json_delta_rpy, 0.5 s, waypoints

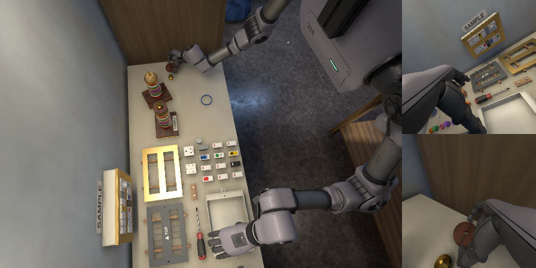R 421 -512 12, 47 5 -88, 2 -100 -5, 37, tips 15 10 117, 24 82 117, 5 43 74, -11 40 66, -27 38 59. L 433 359 258, 0 0 -100, -100 0 0, 96, tips 15 12 123, 26 -105 124, 5 -106 125, -16 -106 122, -40 -102 103. Base. Camera 505 304 1062, -11 -34 -93, -95 30 0

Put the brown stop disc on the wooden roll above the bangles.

{"right": {"position": {"x": 0.7, "y": -0.6, "z": -3.8}, "grip": 0.17, "thumb": {"thumb_x": 0.1, "thumb_y": 9.2, "thumb_z": -6.2}, "index": {"index_x": -0.6, "index_y": -8.3, "index_z": -7.0}, "middle": {"middle_x": 0.0, "middle_y": 0.0, "middle_z": -2.0}, "ring": {"ring_x": 0.0, "ring_y": 0.0, "ring_z": -1.5}, "little": {"little_x": 0.0, "little_y": 0.0, "little_z": -1.5}}, "left": {"position": {"x": 0.0, "y": -0.2, "z": 0.0}}}
